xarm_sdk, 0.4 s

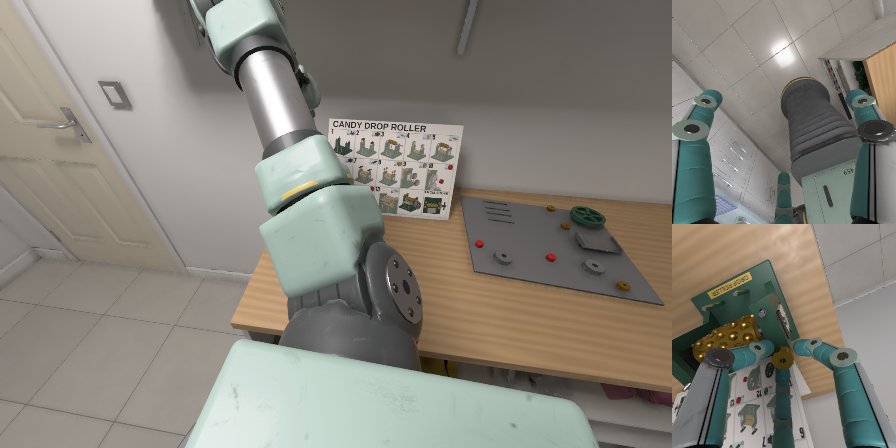R 231 -694 163, -1 1 -100, 60 -80 -1, 28, tips 0 -22 146, 19 10 146, -20 10 146. L 453 10 432, 0 0 -100, 0 -100 0, 142, tips 0 82 147, 71 -41 147, -71 -41 147. Base. Head -80 42. Camera 41 -86 580, 13 -73 -67, -98 -18 0
right.set_servo_cartesian([230.8, -693.6, 163.1, -179.2, -0.1, 36.8])
right.set_gripper_position(165)
right.move_thumb(0.0, -21.9, 146.2)
right.move_index(18.7, 10.1, 146.4)
right.move_middle(-20.0, 9.6, 146.1)
left.set_servo_cartesian([452.8, 10.3, 432.4, -179.9, 0.1, 0.0])
left.set_gripper_position(850)
left.move_thumb(0.0, 82.0, 146.6)
left.move_index(71.1, -41.0, 146.5)
left.move_middle(-71.1, -41.0, 146.5)
base.move(0.0, 0.0, 0.0)
head.move(-79.9, 42.1)

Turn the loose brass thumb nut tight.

right.set_servo_cartesian([229.8, -693.3, 163.9, -180.1, -0.3, 101.0])
right.set_gripper_position(187)
right.move_thumb(0.0, -24.2, 146.2)
right.move_index(20.5, 11.6, 146.4)
right.move_middle(-20.5, 10.9, 146.1)
left.set_servo_cartesian([452.0, 10.7, 432.8, -179.9, 0.1, 0.0])
base.move(-0.1, 0.0, 0.0)
head.move(-79.8, 42.1)
